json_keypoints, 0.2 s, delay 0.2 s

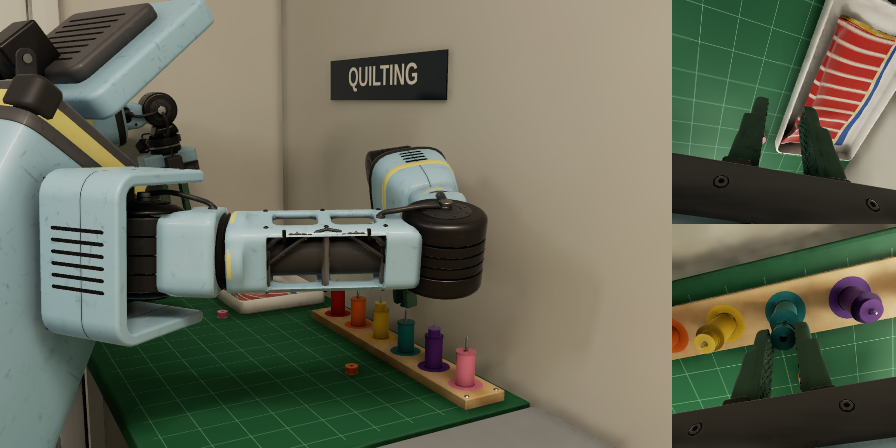R 525 -406 107, 11 -8 -99, -60 -80 0, 20. L 672 149 196, 15 -9 -98, 83 -53 17, 28. Base. Camera -527 -767 418, 90 41 -17, 42 -91 0
{"right": {"points": [512.1, -395.6, 225.8, 537.0, -389.6, 106.9, 513.4, -421.5, 106.9]}, "left": {"points": [654.4, 160.2, 314.2, 691.9, 136.7, 200.2, 652.5, 162.2, 191.9]}, "base": [0.0, 0.0, 0.000]}

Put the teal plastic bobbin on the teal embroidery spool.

{"right": {"points": [512.2, -395.2, 218.1, 535.6, -391.1, 99.1, 514.7, -419.2, 99.2]}, "left": {"points": [654.5, 160.2, 314.2, 691.9, 136.6, 200.1, 652.5, 162.2, 191.9]}, "base": [0.1, 0.0, 0.000]}
